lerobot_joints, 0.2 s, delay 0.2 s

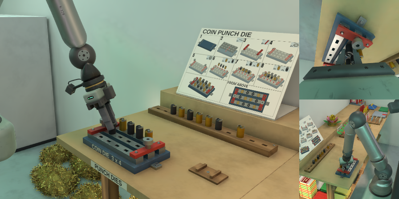R joints -10 25 -33 141 4 -1 33, 384 -180 66, 21 -31 -93, 83 56 0, 22. Torso joints 474. Base. Camera -116 -861 405, 67 69 -29, 72 -69 1
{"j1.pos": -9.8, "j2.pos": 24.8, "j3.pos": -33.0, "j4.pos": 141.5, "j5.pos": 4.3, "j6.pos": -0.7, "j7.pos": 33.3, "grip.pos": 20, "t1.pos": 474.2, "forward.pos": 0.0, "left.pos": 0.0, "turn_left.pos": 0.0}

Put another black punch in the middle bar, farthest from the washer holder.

{"j1.pos": -9.8, "j2.pos": 24.8, "j3.pos": -33.0, "j4.pos": 141.5, "j5.pos": 4.3, "j6.pos": -0.7, "j7.pos": 33.3, "grip.pos": 33, "t1.pos": 474.2, "forward.pos": 0.0, "left.pos": 0.1, "turn_left.pos": 0.0}
